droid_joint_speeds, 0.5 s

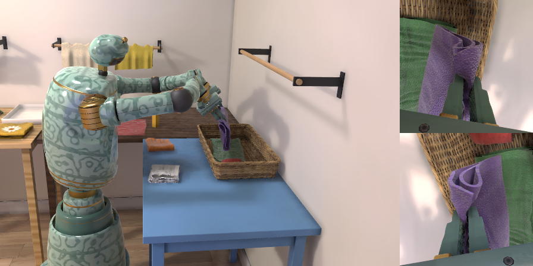R joints 113 7 -93 85 92 -105 31, 631 5 207, 65 -10 -75, -75 11 -66, 7. L joints 92 40 -66 99 83 -94 -16, 667 193 206, 66 -10 -75, 74 -11 66, 10. Torso joints 235. Base. Camera 246 -1609 715, 16 93 -33, 99 -16 4

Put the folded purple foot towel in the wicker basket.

[-0.13, -0.07, 0.00, -0.37, -0.37, 0.28, -0.31, 0.95, -0.07, -0.21, 0.03, -0.42, -0.31, 0.35, -0.32, 0.95, 0.000, 0.000, 0.000, 0.000]
